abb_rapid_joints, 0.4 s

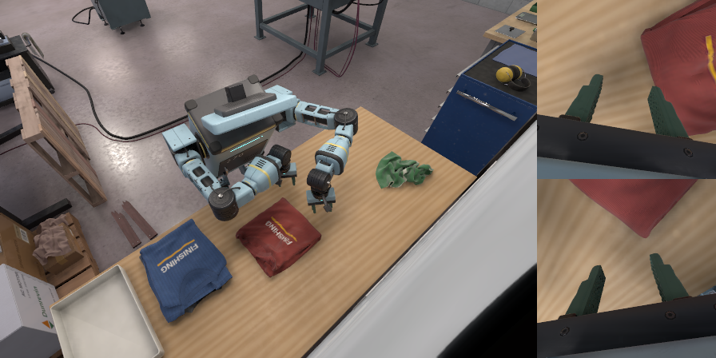R joints 118 3 -88 112 -92 85 -36, 333 92 172, 6 14 -99, -56 -81 -15, 56. L joints 129 26 -102 95 91 -87 34, 539 132 180, 13 13 -98, -54 -82 -19, 56. Torso joints 419. Base. Camera 931 -373 1207, -51 32 -80, 56 83 -3
T_ROB_R: MoveAbsJ [118.2,2.6,-87.7,111.8,-92.5,84.7,-36.0], vmax, fine, tool0;
T_ROB_R: g_MoveTo 55.9;
T_ROB_L: MoveAbsJ [128.7,26.4,-102.4,95.3,91.3,-86.8,33.9], vmax, fine, tool0;
T_ROB_L: g_MoveTo 56.3;
Set_torso [419.0];
Set_base [0.0,0.0,0.0];

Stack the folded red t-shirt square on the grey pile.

T_ROB_R: MoveAbsJ [118.0,1.5,-88.5,110.3,-91.8,86.4,-21.1], vmax, fine, tool0;
T_ROB_L: MoveAbsJ [126.5,26.4,-100.9,93.1,91.9,-85.4,16.1], vmax, fine, tool0;
